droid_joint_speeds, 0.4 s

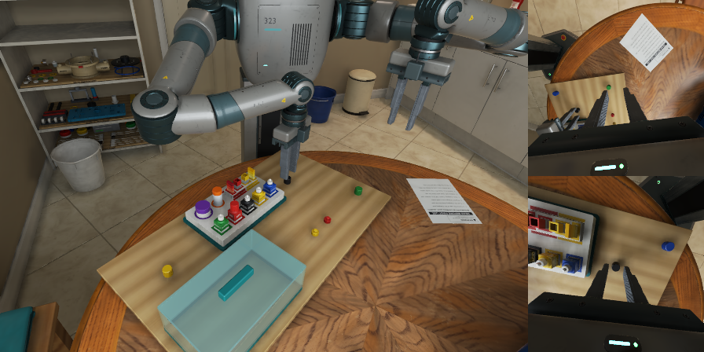R joints 73 21 -90 129 74 -95 62, 399 -35 816, 0 0 -100, -71 71 0, 35. L joints 93 48 -76 125 101 -102 28, 481 226 1010, 0 0 -100, 77 64 0, 36. Torso joints 654. Camera 1129 -252 1382, -78 15 -61, 17 99 3

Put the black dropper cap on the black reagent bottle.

[-0.09, 0.01, -0.08, -0.05, -0.14, 0.05, -0.05, 0.73, 0.00, 0.00, 0.00, 0.00, 0.00, 0.00, 0.00, 0.72, 0.000]
